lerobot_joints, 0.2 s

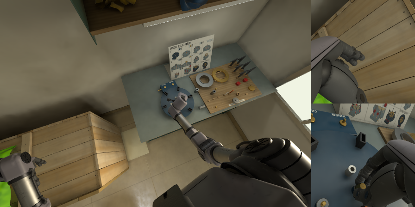R joints -3 4 77 -31 -58 72, 422 -382 61, 0 2 -100, 53 -85 -2, 5, tips 15 36 124, 21 56 125, 5 55 124, -12 43 56, -28 40 51. L joints 12 37 99 23 -105 0, 410 524 292, -54 22 -81, -84 -13 52, 96, tips 15 12 123, 26 -105 124, 5 -106 125, -16 -106 122, -40 -102 103. Torso joints 786. Base. Camera 208 -29 943, 31 -19 -93, -53 -85 0
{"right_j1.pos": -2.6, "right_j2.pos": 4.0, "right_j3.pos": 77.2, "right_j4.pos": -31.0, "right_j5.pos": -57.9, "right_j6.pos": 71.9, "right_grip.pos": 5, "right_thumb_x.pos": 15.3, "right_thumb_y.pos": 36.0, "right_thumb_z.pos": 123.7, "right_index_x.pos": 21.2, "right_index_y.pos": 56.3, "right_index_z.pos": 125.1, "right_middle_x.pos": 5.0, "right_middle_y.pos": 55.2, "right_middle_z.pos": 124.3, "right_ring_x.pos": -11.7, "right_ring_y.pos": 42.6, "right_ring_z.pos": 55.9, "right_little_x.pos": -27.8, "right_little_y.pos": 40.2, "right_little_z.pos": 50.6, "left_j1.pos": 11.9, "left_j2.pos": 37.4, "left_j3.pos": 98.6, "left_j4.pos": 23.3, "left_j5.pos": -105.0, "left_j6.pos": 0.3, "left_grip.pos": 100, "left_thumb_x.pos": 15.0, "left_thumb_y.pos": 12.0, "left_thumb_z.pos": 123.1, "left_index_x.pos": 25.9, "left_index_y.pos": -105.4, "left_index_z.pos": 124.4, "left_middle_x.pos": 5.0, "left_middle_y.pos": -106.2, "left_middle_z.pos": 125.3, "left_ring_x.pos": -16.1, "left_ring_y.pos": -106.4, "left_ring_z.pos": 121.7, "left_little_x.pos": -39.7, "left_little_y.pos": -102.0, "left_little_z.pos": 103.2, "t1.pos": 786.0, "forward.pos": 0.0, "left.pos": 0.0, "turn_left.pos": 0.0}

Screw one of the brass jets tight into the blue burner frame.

{"right_j1.pos": 5.1, "right_j2.pos": 1.2, "right_j3.pos": 68.0, "right_j4.pos": -37.2, "right_j5.pos": -73.4, "right_j6.pos": 96.0, "right_grip.pos": 0, "right_thumb_x.pos": 17.4, "right_thumb_y.pos": 48.4, "right_thumb_z.pos": 119.6, "right_index_x.pos": 20.2, "right_index_y.pos": 49.8, "right_index_z.pos": 122.8, "right_middle_x.pos": 5.0, "right_middle_y.pos": 50.9, "right_middle_z.pos": 122.1, "right_ring_x.pos": -11.6, "right_ring_y.pos": 42.2, "right_ring_z.pos": 56.2, "right_little_x.pos": -27.3, "right_little_y.pos": 39.5, "right_little_z.pos": 51.0, "left_j1.pos": 11.9, "left_j2.pos": 37.4, "left_j3.pos": 98.6, "left_j4.pos": 23.3, "left_j5.pos": -105.1, "left_j6.pos": 0.3, "left_grip.pos": 100, "left_thumb_x.pos": 15.0, "left_thumb_y.pos": 12.0, "left_thumb_z.pos": 123.1, "left_index_x.pos": 25.9, "left_index_y.pos": -105.4, "left_index_z.pos": 124.4, "left_middle_x.pos": 5.0, "left_middle_y.pos": -106.2, "left_middle_z.pos": 125.3, "left_ring_x.pos": -16.1, "left_ring_y.pos": -106.4, "left_ring_z.pos": 121.7, "left_little_x.pos": -39.7, "left_little_y.pos": -102.0, "left_little_z.pos": 103.2, "t1.pos": 786.0, "forward.pos": -0.1, "left.pos": -0.2, "turn_left.pos": 0.0}
